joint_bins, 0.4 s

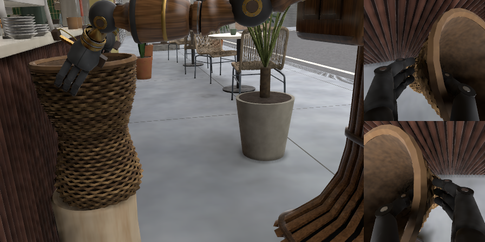R joints 63 21 30 -137 73 -116, 822 -391 829, 50 39 -77, 17 -92 -35, 39, tips 0 -29 144, 23 25 145, 0 28 146, -23 28 146. L joints 62 -18 30 13 -54 88, 837 -78 827, 52 -46 -72, -30 -89 35, 44, tips 0 33 144, 23 -28 146, 0 -28 146, -23 -28 146. Torso joints 626. Camera 641 877 988, -11 -95 -30, -99 13 -5

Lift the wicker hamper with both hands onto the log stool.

125 130 140 129 136 134 122 128 121 129 128 137 128 128 137 129 128 136 129 123 128 146 125 116 131 141 128 138 127 128 120 128 128 120 128 128 120 128 128
